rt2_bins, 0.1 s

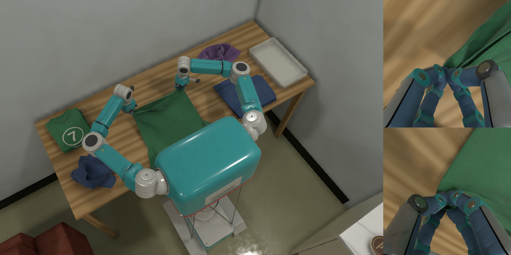R 539 -166 896, 10 5 -99, 1 100 5, 1, tips 0 -5 123, 5 0 124, 0 9 115, -10 0 123. L 546 156 896, 10 -5 -99, -1 -100 5, 0, tips 0 5 115, 2 0 121, 0 -6 125, -10 0 124. Base. Camera -385 321 2351, 40 -24 -88, -52 -86 0

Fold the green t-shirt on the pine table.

0 131 128 125 128 128 128 255 128 128 128 128 128 128 128 128 128 128 128 128 130 128 125 128 128 128 255 128 128 128 128 128 128 128 128 128 128 128 128 128 128 128
